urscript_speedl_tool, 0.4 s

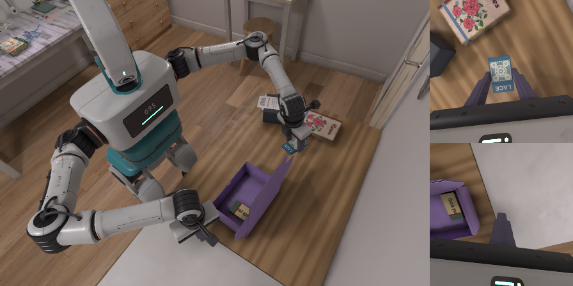R -122 825 238, 0 100 0, -86 0 -52, 0. L 235 861 600, 18 98 10, 52 0 -86, 54. Base. Camera 1728, -8 81 59, 100 10 0

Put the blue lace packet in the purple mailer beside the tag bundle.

speedl(in_tool([0.000, 0.000, 0.000, 0.00, 0.00, 0.00]), a=5) # right
rq_move(255) # right
speedl(in_tool([-0.070, -0.034, -0.103, -0.11, 0.00, 0.50]), a=5) # left
rq_move(152) # left
set_base([0.000, 0.000, 0.000])
